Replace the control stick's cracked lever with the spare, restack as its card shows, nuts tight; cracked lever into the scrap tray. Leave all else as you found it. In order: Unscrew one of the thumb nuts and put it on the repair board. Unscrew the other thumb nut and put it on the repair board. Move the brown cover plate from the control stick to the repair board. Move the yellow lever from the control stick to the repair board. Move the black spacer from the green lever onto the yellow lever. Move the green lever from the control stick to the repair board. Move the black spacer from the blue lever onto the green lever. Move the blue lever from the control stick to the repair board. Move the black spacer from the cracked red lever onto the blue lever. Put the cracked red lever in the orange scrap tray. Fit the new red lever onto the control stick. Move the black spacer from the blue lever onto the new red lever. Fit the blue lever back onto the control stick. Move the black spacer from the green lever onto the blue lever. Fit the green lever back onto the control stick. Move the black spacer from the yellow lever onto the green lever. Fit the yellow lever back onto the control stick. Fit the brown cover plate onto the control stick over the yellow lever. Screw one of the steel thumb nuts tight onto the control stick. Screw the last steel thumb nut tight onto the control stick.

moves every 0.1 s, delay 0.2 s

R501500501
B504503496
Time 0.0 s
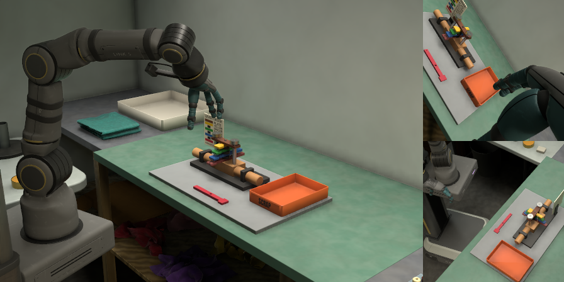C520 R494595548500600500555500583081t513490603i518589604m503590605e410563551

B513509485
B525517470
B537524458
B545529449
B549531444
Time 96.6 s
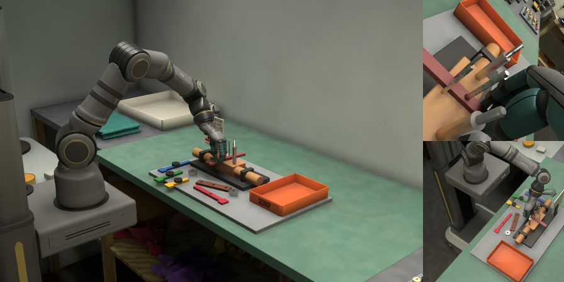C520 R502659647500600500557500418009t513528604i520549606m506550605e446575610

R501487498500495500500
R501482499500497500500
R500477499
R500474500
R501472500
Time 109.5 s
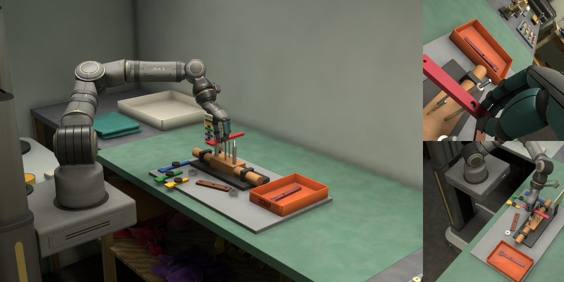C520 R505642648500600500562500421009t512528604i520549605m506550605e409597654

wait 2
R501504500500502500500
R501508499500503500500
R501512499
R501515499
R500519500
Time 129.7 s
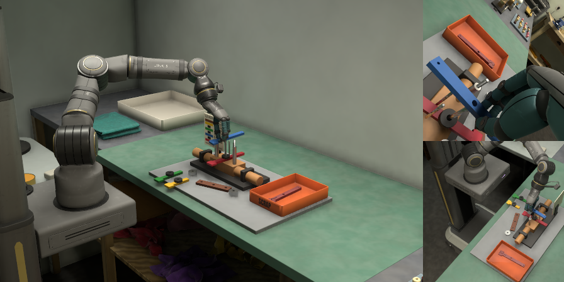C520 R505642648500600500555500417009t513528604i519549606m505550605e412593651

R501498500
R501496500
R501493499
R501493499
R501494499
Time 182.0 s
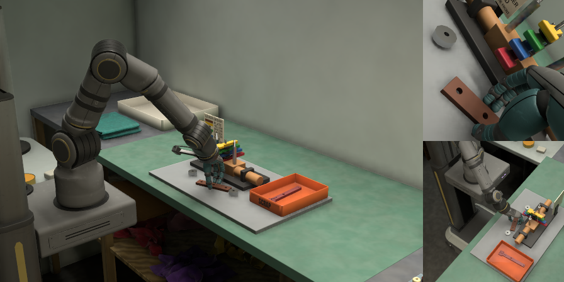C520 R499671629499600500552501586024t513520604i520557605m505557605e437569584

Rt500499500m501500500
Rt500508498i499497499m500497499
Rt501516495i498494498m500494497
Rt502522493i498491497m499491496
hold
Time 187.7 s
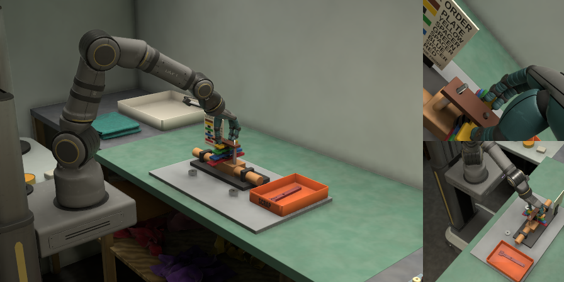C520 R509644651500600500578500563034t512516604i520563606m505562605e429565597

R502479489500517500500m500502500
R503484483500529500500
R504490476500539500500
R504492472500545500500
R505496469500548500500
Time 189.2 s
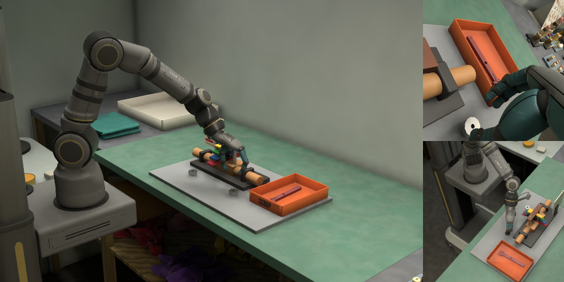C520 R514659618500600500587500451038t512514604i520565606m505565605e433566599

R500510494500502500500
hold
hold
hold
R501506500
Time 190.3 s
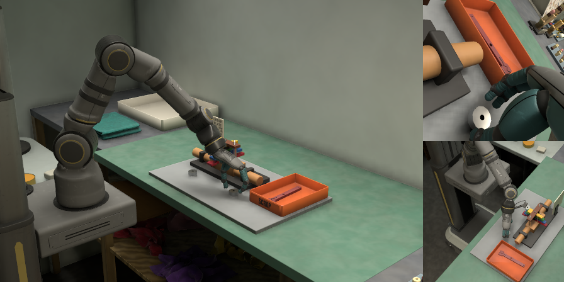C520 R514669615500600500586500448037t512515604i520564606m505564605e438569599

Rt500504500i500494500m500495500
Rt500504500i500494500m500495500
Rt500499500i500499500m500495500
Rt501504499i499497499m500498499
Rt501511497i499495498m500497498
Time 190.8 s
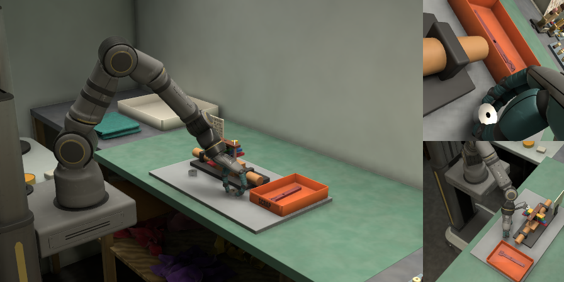C520 R514671615500600500586500448023t512520605i521555606m505556606e440570600

Rt501518495i499492497m500495497
Rm500494497
Ri499492498m500493498
Rt502516496
R501496500
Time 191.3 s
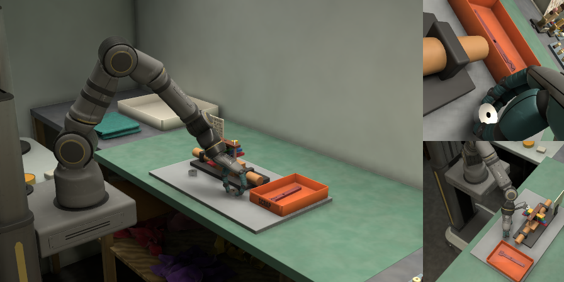C520 R514671615500600500586500448021t512522604i521555605m505556605e440570600

R500489501
R497480507500499500500
R493472516500498500500
R488465527500497500500
R484459536500496500500
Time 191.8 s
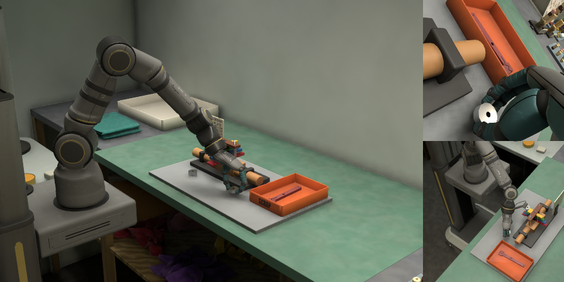C520 R514668615500600500586500449021t513522604i521555605m506556605e438569600

R481454542500495500500
R479452545500494500500
R478452546500493501500
R479453547500492501500
R482457546500486501500
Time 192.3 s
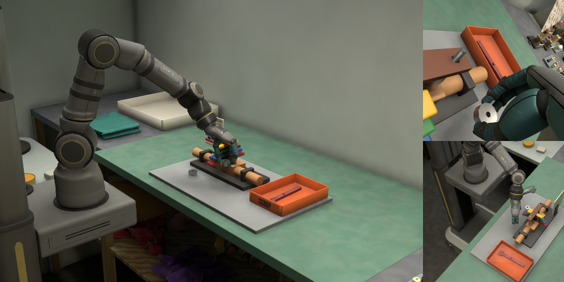C520 R506649632500600500589500455021t513522604i521555605m506556605e424564601

R487465545500476500500
R493477542500465500500
R501490536500456500500
R505499530500453500500
R508504524500456500500
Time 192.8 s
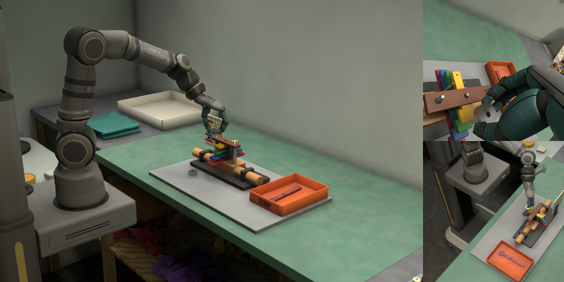C520 R500634649500600500598500478021t513522604i521555605m506556605e419563602

R508506517501464500500
R507508511501475500500
R504507506501486499500
hold
Rt502515496i498491498m499492497
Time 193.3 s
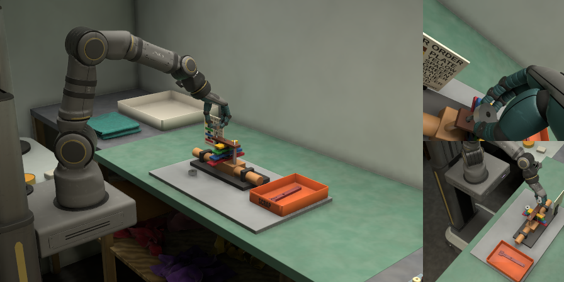C520 R502635659499600500594501535021t513522604i521555605m506556605e421563601

R501501500500499500500
hold
hold
hold
R500502499
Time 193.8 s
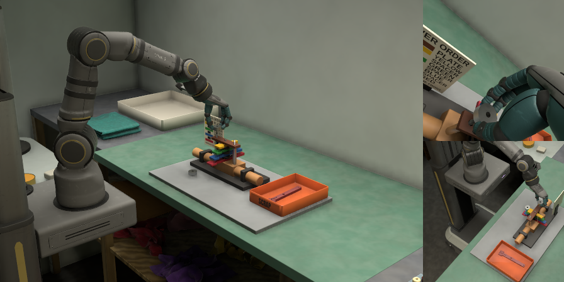C520 R503637660500600500592500540020t513522604i520555606m505556605e422563601

R499505499
R499506499
R500505500
R501503499
hold
hold
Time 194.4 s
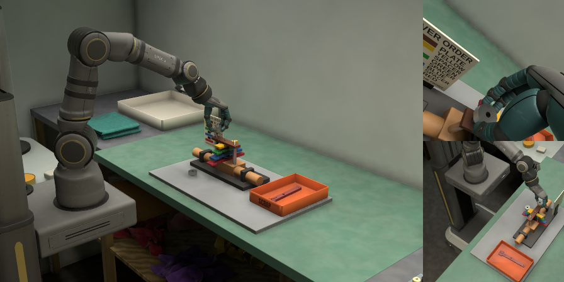C520 R502639660500600500591500540020t513522604i520555606m505555605e422563601

R500500499
R499500500
R500500501
R500501501
R501502500t500515496i498491497
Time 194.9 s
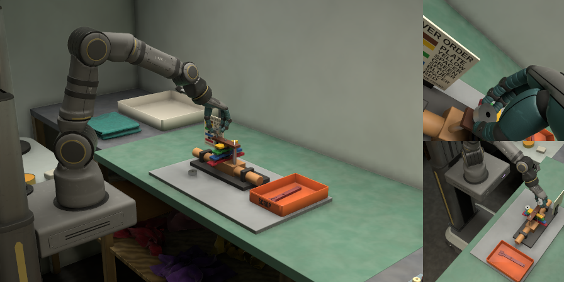C520 R502639659500600500592500540020t513522604i520555606m505555605e422563601

hold
hold
hold
R501503499t500512497i499493498m500495498
R501505500t500504499i500498499m500498499
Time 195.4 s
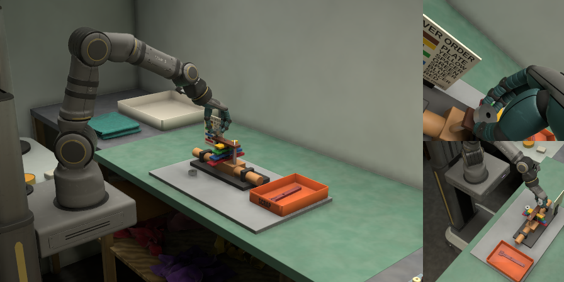C520 R502640660500600500591500540021t513522604i520555606m505555605e422563601

R501505500t500499500i500501500m500501500
Rt500499500i500501500m500501500
Rt500498500i500502500m500502500
R500500499t500498500i500502500m500502500
Rt500495500i500507500m500505500
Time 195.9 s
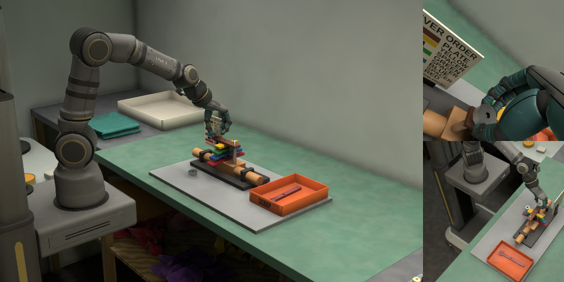C520 R502641660500600500591500540024t512520605i520556606m505557605e423564601

Rt500494500i500508500m500507500
Rt500496500i500506500
hold
hold
hold
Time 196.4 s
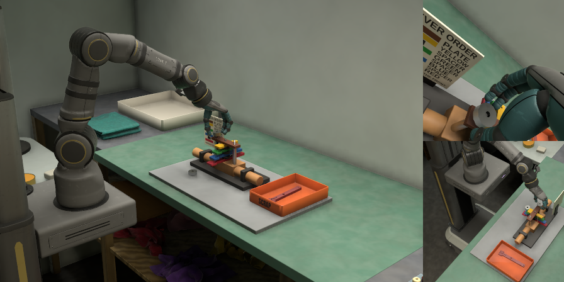C520 R502641659500600500591500540038t512514605i520565606m505565605e423564601

R505500510
R511501519
R516501522e527508504
R520501517
R523500507
R523500497t499505500
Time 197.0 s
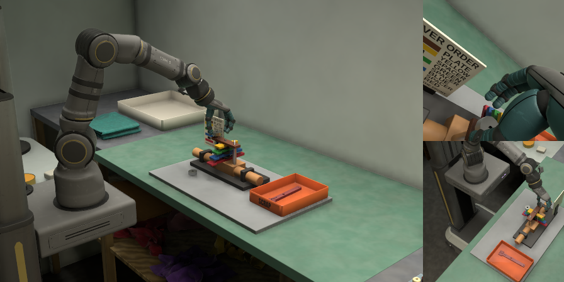C520 R505641665500600499591500540042t513511605i520565606m505565605e430566603

R518500488
R512500481t495504500
R501501478t494501500
R492501480
R484500487t496496500
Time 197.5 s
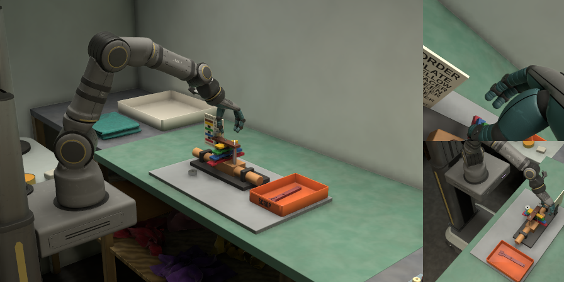C520 R512641664500600500592500540035t516517605i520565606m505565605e434567602

R480500495t498494500
R481500506t500493500
R485500514t503493500
R493500520t506496500
R502500521t508500500
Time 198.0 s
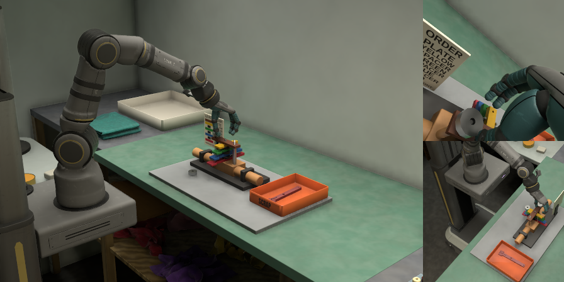C520 R507641659500600500592500540037t506515604i520565606m505565605e428565601

R513500517t508504500
R519500509t505507500
R521500500t502508500
R519500491t499508500
R513501483t497506500
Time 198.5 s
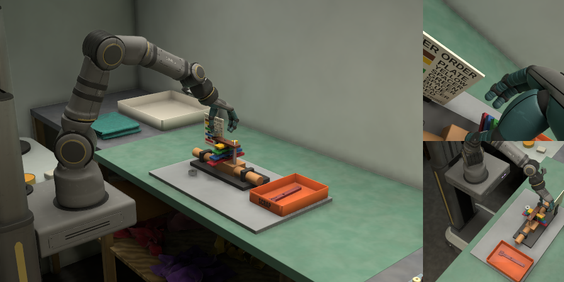C520 R509642666500600500592500540043t517510604i520565606m505565605e433567603

R505501478t495503500
R494501480t494500501
R486501485t494496501
R480501494t496494501
R479501503t499492501
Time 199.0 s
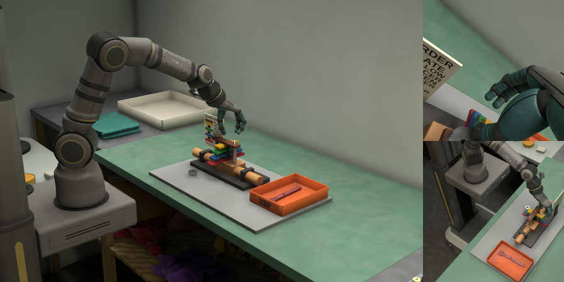C520 R512642661500600500592500540031t515521604i520565606m505565605e432566601

R483500512t502491501
R490500519t505493501
R500500522t508497500
R510500519t508503500
R518500511t506507500
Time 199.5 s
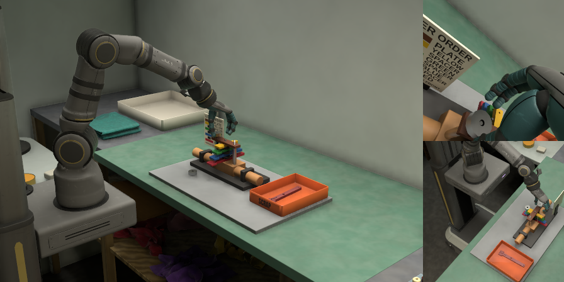C520 R505642662500600500591500541045t508507605i520565606m505565605e428565602

R521500502t503509500
R519500492t500509500
R514501484t497506499
R506501479t495504499
R497501479t494500500
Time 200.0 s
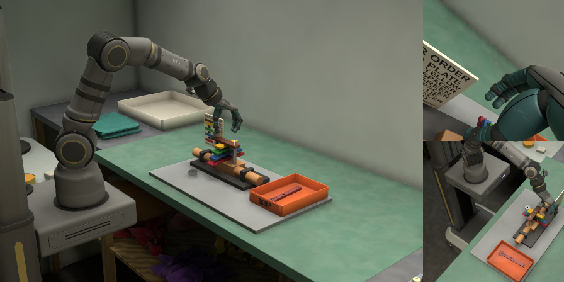C520 R511642666500600500591500540039t519513605i520565606m505565605e434567603

R487501483t494496501
R480500490t495494501
R475500498t498492501
R474500503t501492501
R481500505
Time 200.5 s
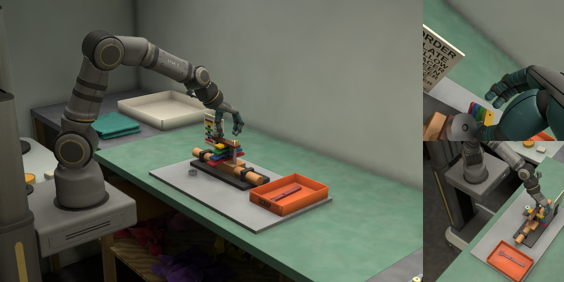C520 R510642658500600500592500540033t510520604i520565606m505565605e430565601

Rt504497500
R497500501t502501500
hold
hold
hold
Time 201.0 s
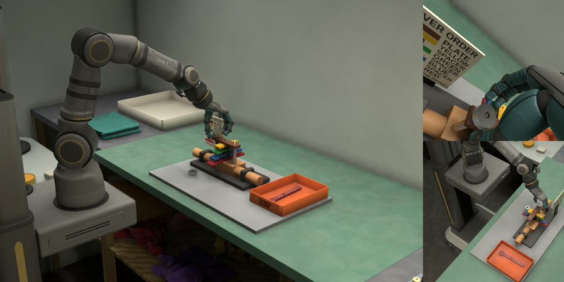C520 R503642659500600500592500540040t512512605i520565606m505565605e424564601

R504500510
R509499519
R515500522
R519500516
R522500507t500503500
R522500497t499505500e518507497
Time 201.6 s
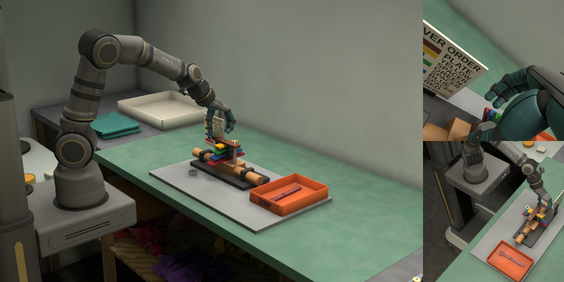C520 R505642665500600500591500540042t513511605i520565606m505565605e428565602

R518500488t497505499
R512500480t495504499
R502500478t494500499
R492500480t495498500
R484501487t496495500
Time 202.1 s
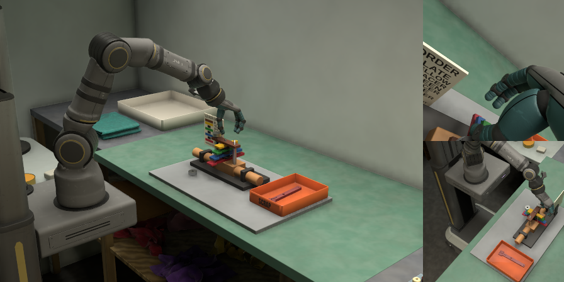C520 R512642663500600500592500540033t514519604i520565606m505565605e434567602

R480501496t499494501
R481500506t501493501
R485500514t503494501
R493500520t506496501
R503500523t507500501
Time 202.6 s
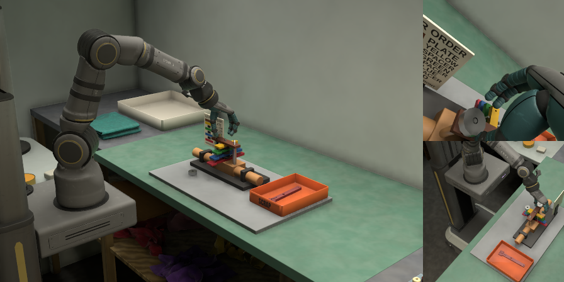C520 R506642660500600500591500540041t506511604i520565606m505565605e428565600

R514500522t507503500
R519500518t504506500
R504500508t502507500
R485500497t499504500
R477499482t498502500
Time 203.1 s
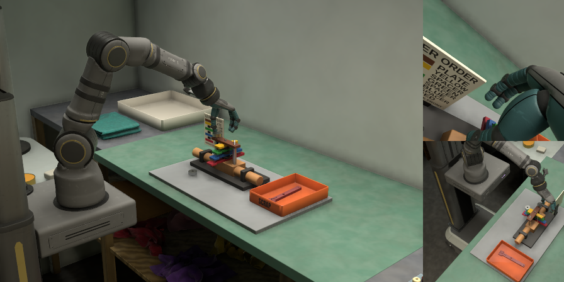C520 R509642668500600500591500540041t515511605i520565606m505565605e433567603

R482499471
R492500474
hold
hold
hold
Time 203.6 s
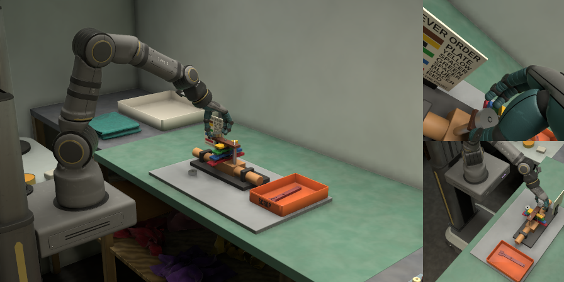C520 R502642660501600500591500540038t513514605i520565606m505565605e425564601

hold
R501500499t500505500i500494500m501495500
R501500498
Rt500505500i500494500m500495500
Rt500505500i500494500m500495500
Rt500505500i500494500m500495500
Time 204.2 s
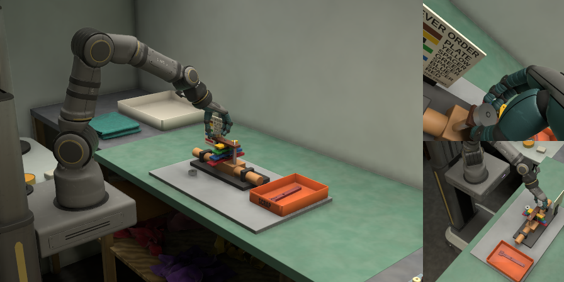C520 R502642659500600500591500540030t513518605i520560606m506561605e424564601

Rt500505500i500493500m500495500
Rt500500499i500499500
Rt500510497i499494498m500496498
Rt501519494i498490496m499492496
R500500500500502501500t502526491i498486495m499489495
R500500500500512501500
R500499500500524500500t503521493i498488496m500491496
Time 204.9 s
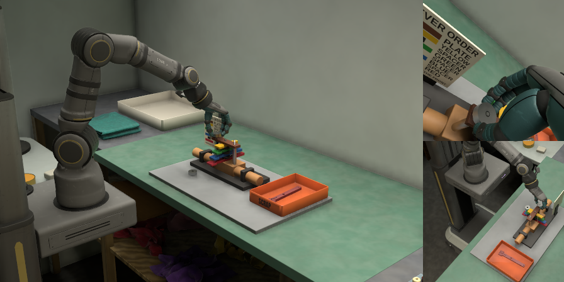C520 R502642659500600500592500540021t512522604i521555606m505555605e424564601

R500499500500532500500t503517495i498490497m500494498
R500499500500534499500t504519494i497488496m500493497
R501499500500526499500t505521493i497487496m500491497
Rt505524492i497486496m500490496
Rt505521493i498487496m500492497
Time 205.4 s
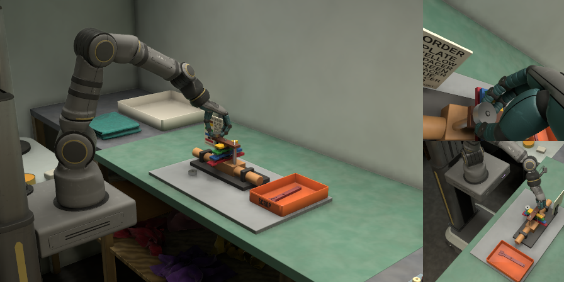C520 R502642659500600500600500503020t511522604i521555606m505555605e426565604

Rt504518494i498489496m500493497
Rt504517495i498490497m500494498
hold
R500499500500509500500
R501499500500525500500t505517495
R501499500500540500500
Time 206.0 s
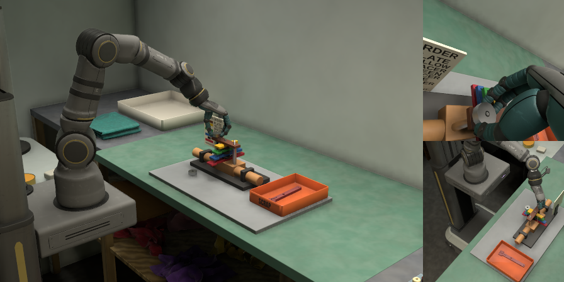C520 R502642659500600500600500498020t512522604i521555606m505555605e427565604

R501499501500549500500
R501500500499543500500t504520494i498488496m500492497e528515519
R500500500499528500500t504521493
Rt504523492i497488496m500490496
R500499499t505524492i497487496
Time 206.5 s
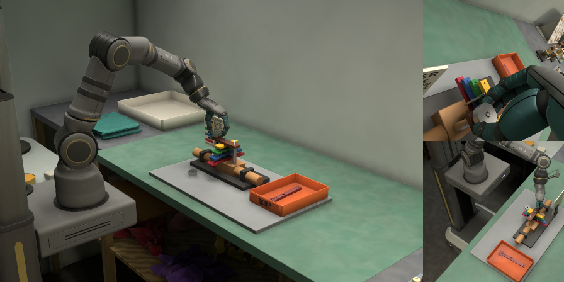C520 R502642659500600500587500450020t513522604i521554605m505555605e434569610

hold
hold
R500499499500516500500
R500499499500530500500
R500500499500529500500
